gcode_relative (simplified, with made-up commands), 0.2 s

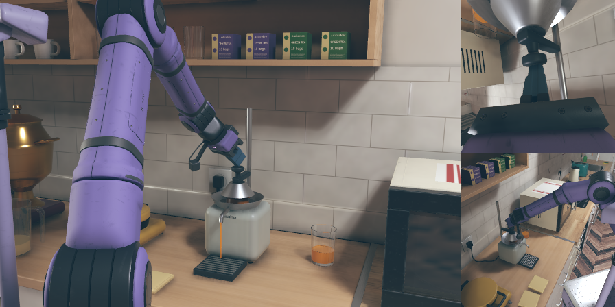R 688 504 284, 70 18 -69, -24 97 0, 0. Camera 155 -695 539, 38 91 -18, 92 -39 1

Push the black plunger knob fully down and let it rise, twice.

G91 G1 X0.4 Y0.6 Z12.0
